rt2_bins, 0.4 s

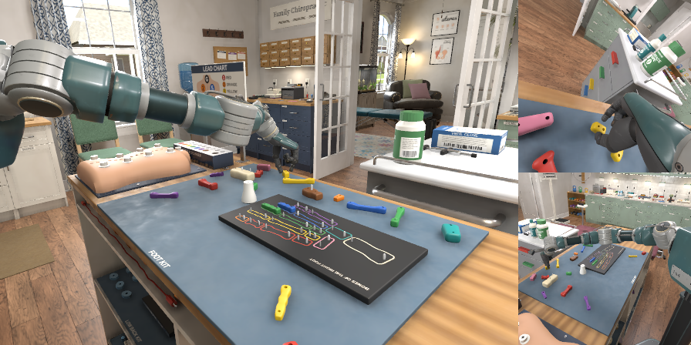R 583 -595 40, -1 0 -100, 30 -95 0, 11, tips 15 30 125, 15 67 125, 6 43 74, -10 40 66, -21 39 59. Base. Camera -478 -523 362, 95 2 -30, 1 -100 -4

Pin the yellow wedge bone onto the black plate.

0 128 127 123 128 128 128 251 128 129 128 128 124 128 128 128 128 128 128 128 128 128 128 128 128 128
